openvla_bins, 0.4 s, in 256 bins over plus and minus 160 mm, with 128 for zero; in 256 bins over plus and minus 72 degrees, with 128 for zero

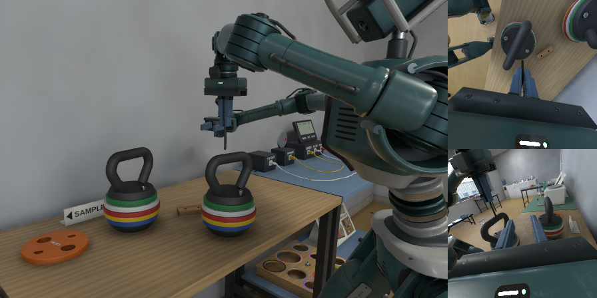R -49 -72 1097, -36 18 -91, -93 -10 35, 34. L 4 -75 909, 0 98 21, -84 -11 52, 6. Base. Camera 412, 3 -98 -20

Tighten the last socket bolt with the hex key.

128 128 128 128 128 128 79 149 119 113 129 62 115 0 128 128 128
